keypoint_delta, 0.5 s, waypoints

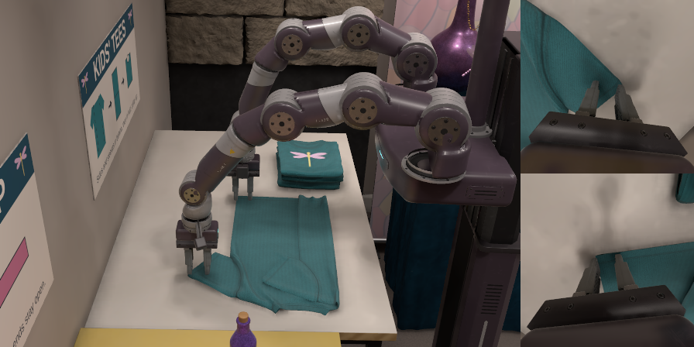R -35 947 1564, 1 100 0, 100 -1 -1, 30. L -133 946 1221, 0 100 0, -100 0 1, 31. Base. Camera 967, 1 49 87, 100 -2 0

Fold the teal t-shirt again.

R504506498505500500496500500 L503507499 B500500500
